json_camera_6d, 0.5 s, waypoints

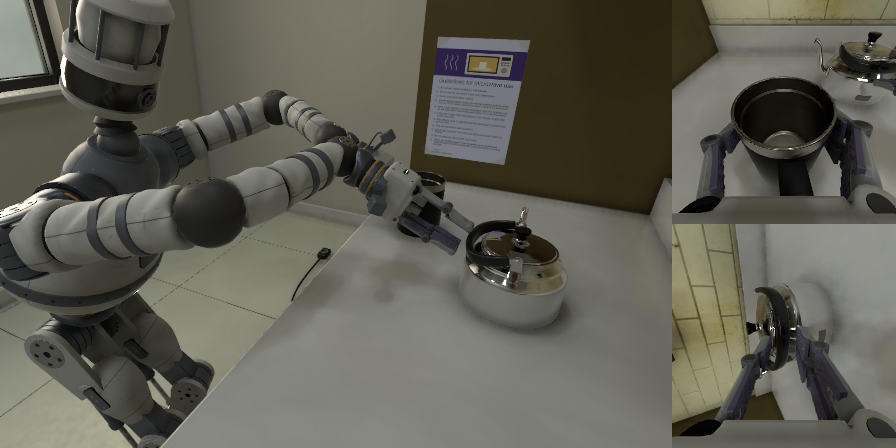R 195 14 685, 81 56 -15, -40 72 56, 31. L 183 -59 877, 83 54 -13, -40 41 -82, 89. Camera 421, 2 -89 -45
{"right": {"position": [0.195, 0.014, 0.685], "rotation": [-0.425, 0.400, -0.812, -0.397, 0.724, 0.564], "gripper": 0.031}, "left": {"position": [0.183, -0.059, 0.877], "rotation": [0.390, -0.735, -0.554, -0.396, 0.410, -0.822], "gripper": 0.089}}

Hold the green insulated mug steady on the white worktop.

{"right": {"position": [0.213, 0.024, 0.681], "rotation": [-0.422, 0.402, -0.813, -0.394, 0.726, 0.564], "gripper": 0.031}, "left": {"position": [0.183, -0.059, 0.877], "rotation": [0.391, -0.735, -0.553, -0.396, 0.408, -0.823], "gripper": 0.078}}
